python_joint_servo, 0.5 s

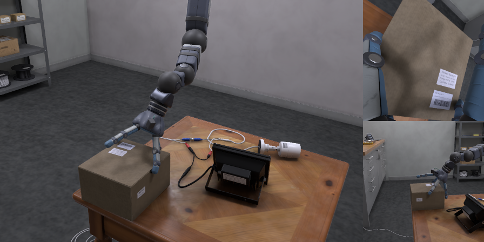R joints -20 17 65 26 -47 100, 517 73 108, 58 -11 -81, -24 -97 -4, 150, tips 0 -95 142, 114 0 129, 6 110 133, -114 0 129. Torso joints 528. Camera 1224 639 678, -78 -45 -44, -52 85 4
arm.servo_j([-0.347, 0.295, 1.135, 0.450, -0.818, 1.744])
arm.gripper.move(0.150)
arm.move_thumb(0.000, -0.095, 0.142)
arm.move_index(0.114, 0.000, 0.129)
arm.move_middle(0.006, 0.110, 0.133)
arm.move_ring(-0.114, 0.000, 0.129)
torso.move(0.528)

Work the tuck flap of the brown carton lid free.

arm.servo_j([-0.130, 0.229, 1.307, -0.045, -0.921, 2.078])
arm.move_thumb(0.000, -0.070, 0.152)
arm.move_index(0.115, 0.000, 0.129)
arm.move_middle(-0.006, 0.040, 0.153)
arm.move_ring(-0.115, 0.000, 0.129)
